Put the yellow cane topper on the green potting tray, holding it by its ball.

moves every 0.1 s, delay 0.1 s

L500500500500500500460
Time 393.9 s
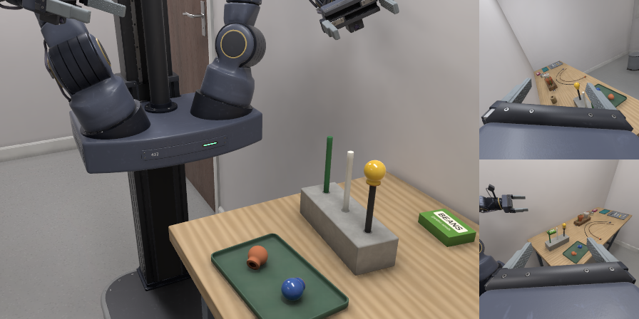C525 R443528465593526473474494404110e373496556 L562536485510510401408539494110e508479577

L500503493503498502460
L499508483506496505460
L497511475509494508500
L497513471511492510462
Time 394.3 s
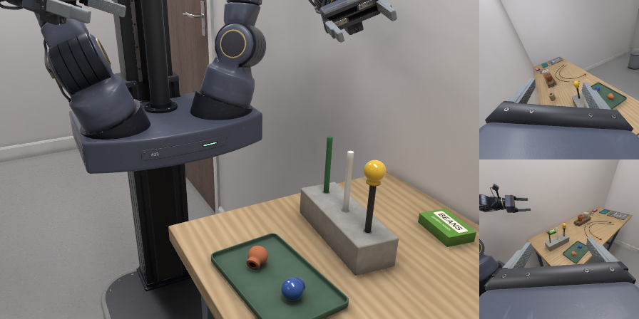C525 R443528465593526473474494404110e373496556 L562539478515519403406532492081e509479578

L497514471512491510500
L496515471512491510500
L496514471512492510500
L496514471512492510500
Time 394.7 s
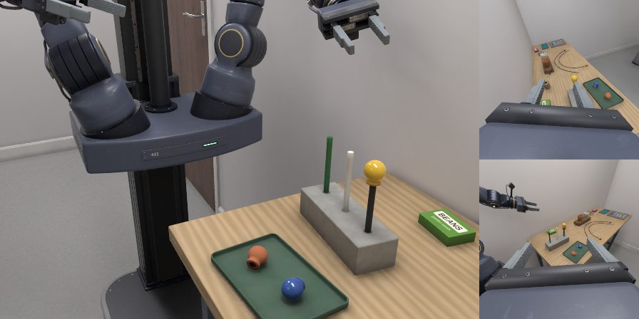C525 R443528465593526473474494404110e373496556 L560545465522539410403520485057e517480576

L495515471512492510500
L495516472511492510500
L496515473511492510500
L496515473512492510500e538512473
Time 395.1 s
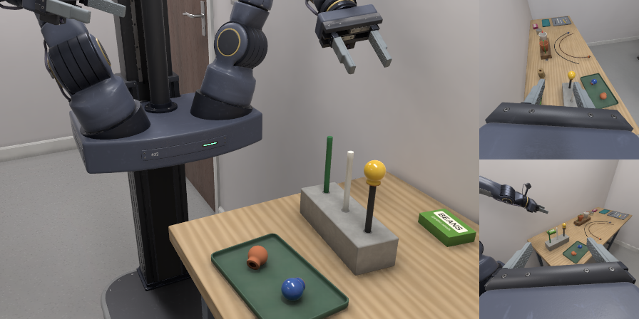C525 R443528465593526473474494404110e373496556 L558552452525557422403509475057e531482567

L495516473512492510500e539516469
L496517474511491509500e535517464
L494517474511492509500
L495517474511492510500
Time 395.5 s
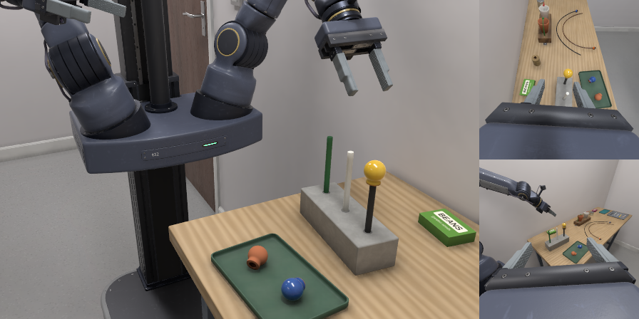C525 R443528465593526473474494404110e373496556 L556560440524574437407500464057e547490551

L495519475512492510500
L496521477512492509500
L497521480510493509500
L498520484509493508500
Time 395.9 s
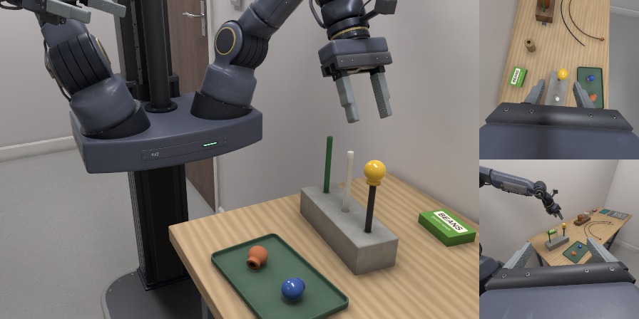C525 R443528465593526473474494404110e373496556 L554569430518587454412494453057e553499532

L500515491506495505500
L500506497503498502500
hold
hold
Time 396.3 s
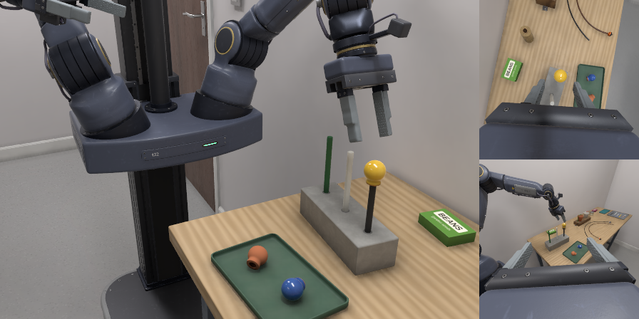C525 R443528465593526473474494404110e373496556 L554573427516590460415493449057e554503526

hold
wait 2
L499499502
hold
hold
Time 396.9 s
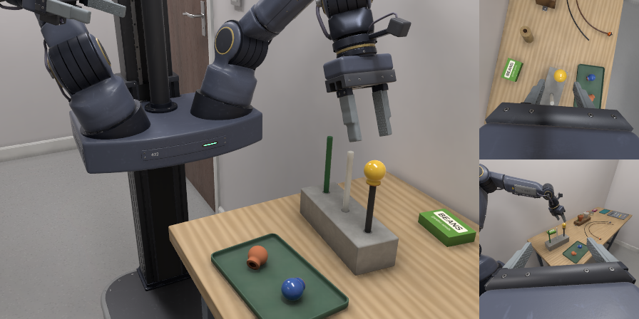C525 R443528465593526473474494404110e373496556 L554573427516590460414493449057e554503526

L500500500
L500509497
L501519493
L502526490499500501500
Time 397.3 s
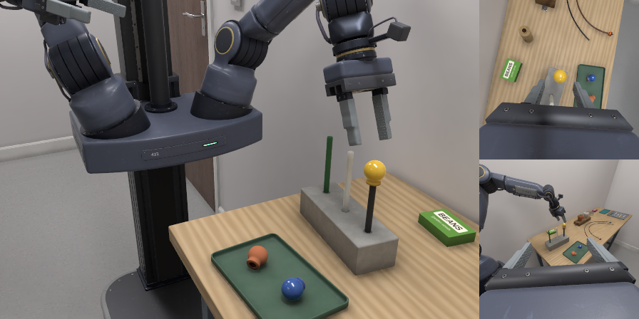C525 R443528465593526473474494404110e373496556 L554577426516590460414493449057e555505524

L503527489
L503523491
L502516494
L501507498
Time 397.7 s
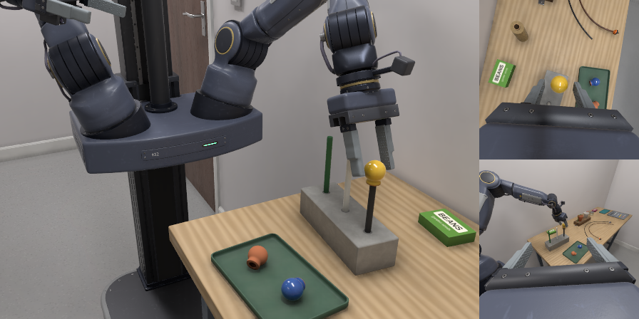C525 R443528465593526473474494404110e373496556 L555587421516590460415492449057e557510519

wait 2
L500499501500500500460
L500499501500500500460
L499500501500500500460
hold
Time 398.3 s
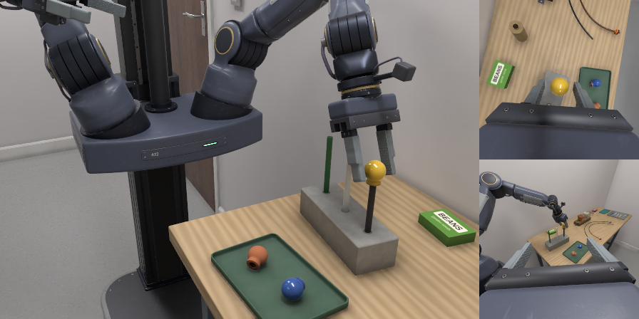C525 R443528465593526473474494404110e373496556 L555588421516590459415492449054e557510518

L499499501500500500460
L500499501500500500461
hold
hold
hold
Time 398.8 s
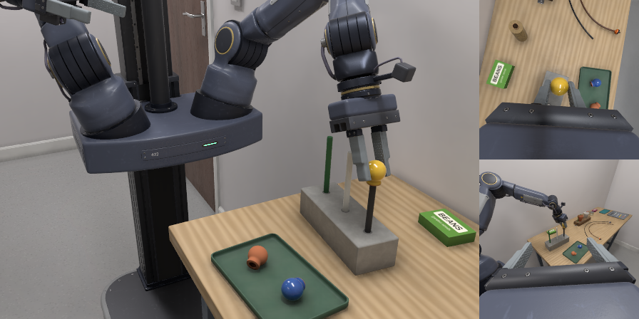C525 R443528465593526473474494404110e373496556 L555588421516590460415492449034e557510518

hold
L499489501
L499478501
L496469500
L491469498
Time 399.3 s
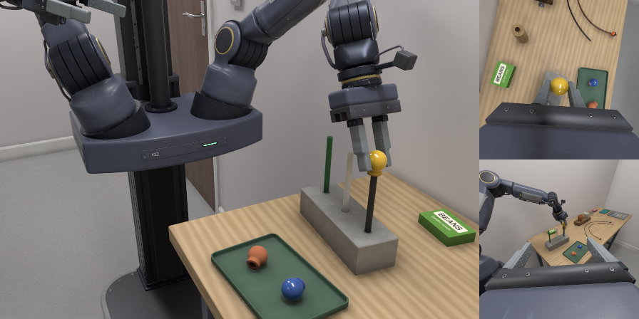C525 R443528465593526473474494404110e373496556 L555580421515590459415492449034e556508520

L476482493500499499500
L461496488
L456513486500499500500
L459524488
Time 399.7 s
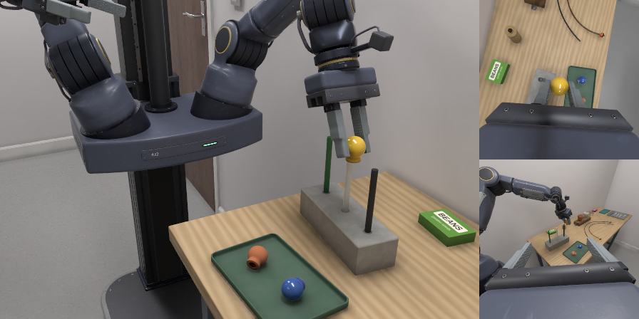C525 R443528465593526473474494404110e373496556 L540578416517590460415492448034e549507514

L462531489
L465535490
L469539491500499500500
L473541492
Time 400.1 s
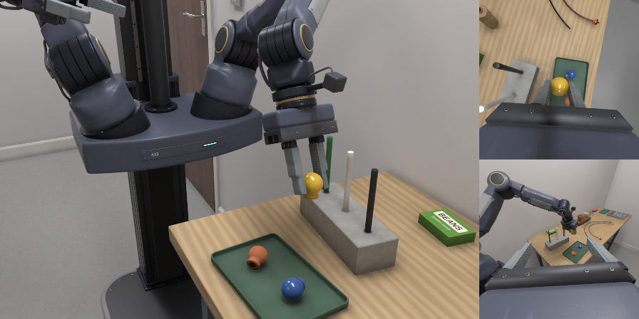C525 R443528465593526473474494404110e373496556 L525594412517590460416492447034e543512502

L479541494499499500500
L484539497
L490533499
L496522500
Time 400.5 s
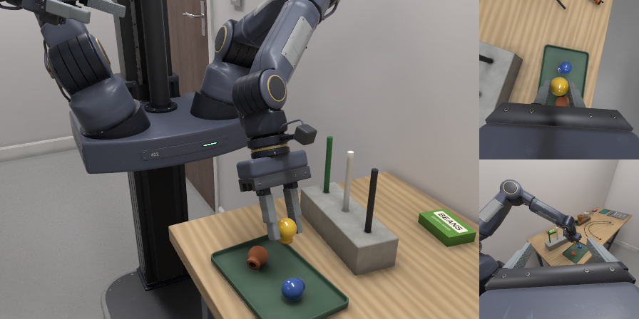C525 R443528465593526473474494404110e373496556 L518611409517590460416492446034e538519494

L499512501
L500504501
L500501501
hold
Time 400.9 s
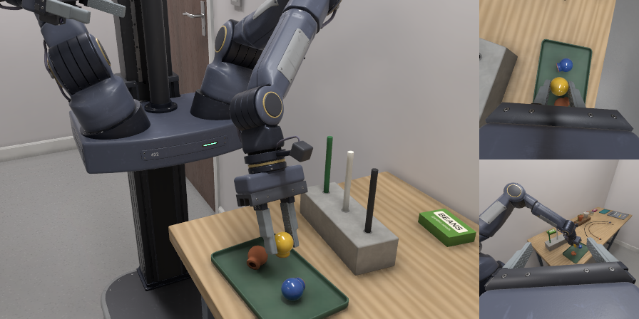C525 R443528465593526473474494404110e373496556 L517615409517590460416492446034e538521492

hold
L500508501
L500518501
L500522501
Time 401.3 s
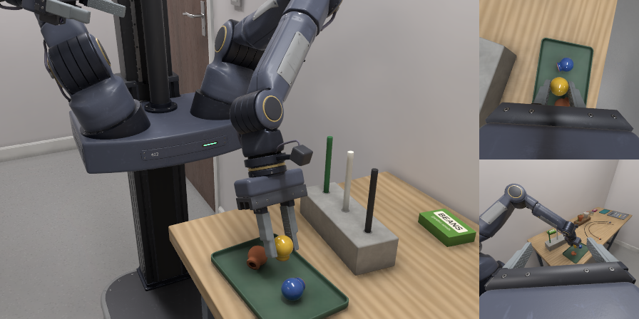C525 R443528465593526473474494404110e373496556 L517619409517590460416492446034e538523491

L500520501
L500515501
L500511501
hold
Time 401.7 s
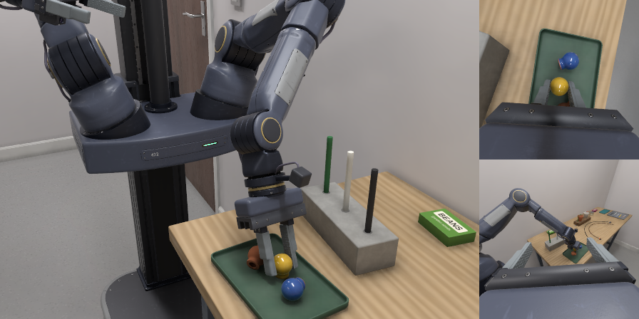C525 R443528465593526473474494404110e373496556 L518626409517590460416492446034e537527489

L500502502
hold
hold
L500502502501500500513
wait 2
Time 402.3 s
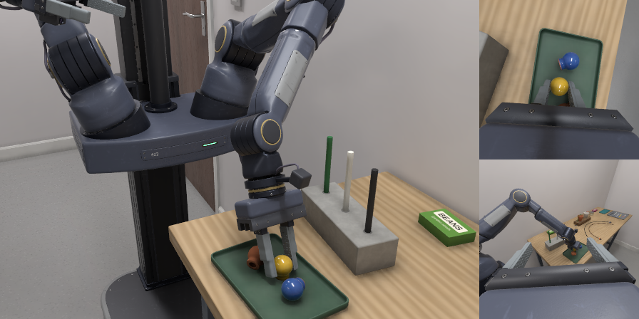C525 R443528465593526473474494404110e373496556 L518626409517590460416492446034e537527489

hold
hold
hold
L500494501
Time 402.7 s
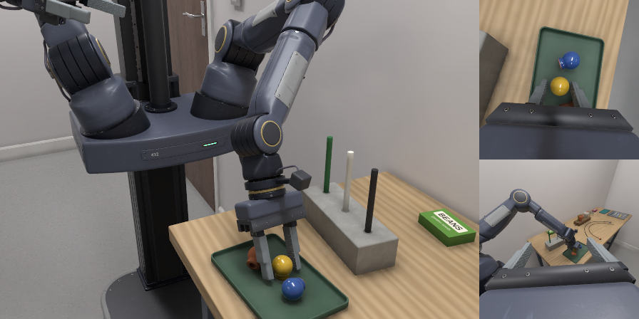C525 R443528465593526473474494404110e373496556 L518627409517590460416492446047e537527489

L499484503
L498473505
L497466507
L497461508500500500514
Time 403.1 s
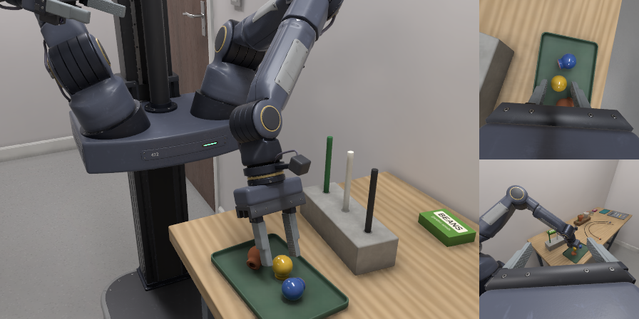C525 R443528465593526473474494404110e373496556 L517616411517590460416492446047e538521492

L497460509
L497463507
L497471506
L498481505
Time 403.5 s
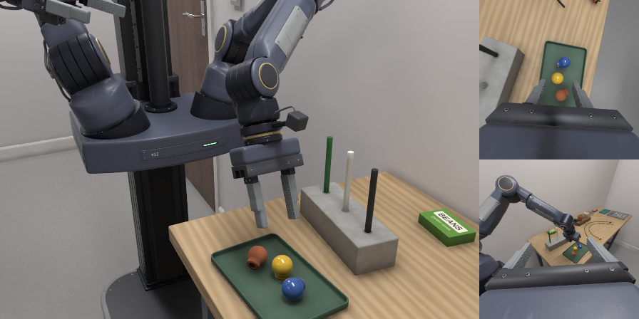C525 R443528465593526473474494404110e373496556 L515601414517590460416492446061e538512499

L500492503
hold
hold
hold
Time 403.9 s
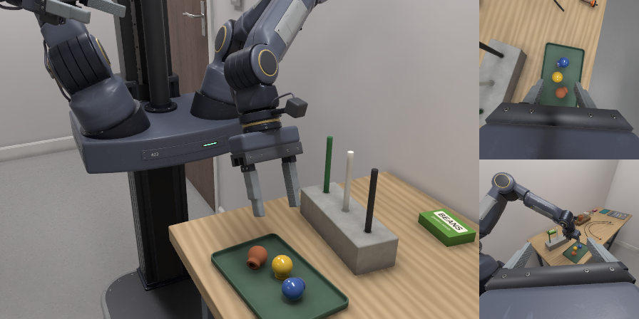C525 R443528465593526473474494404110e373496556 L516599414517590460416492446061e539511500

hold
hold
hold
hold
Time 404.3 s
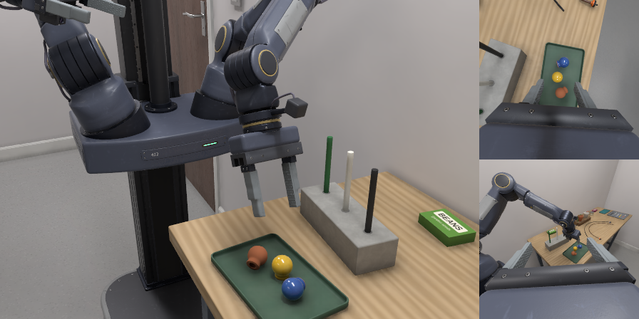C525 R443528465593526473474494404110e373496556 L516599414517590460416492446061e539512500

hold
hold
hold
hold
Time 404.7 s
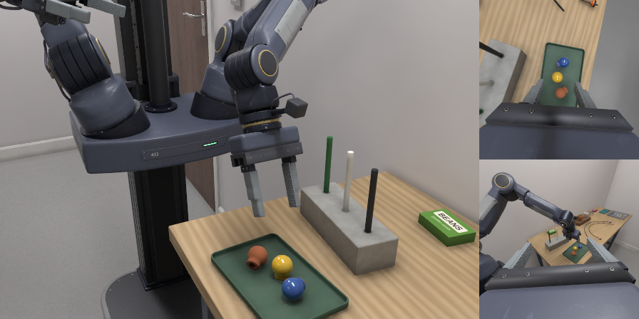C525 R443528465593526473474494404110e373496556 L515599414517590460416492446061e539512500

done
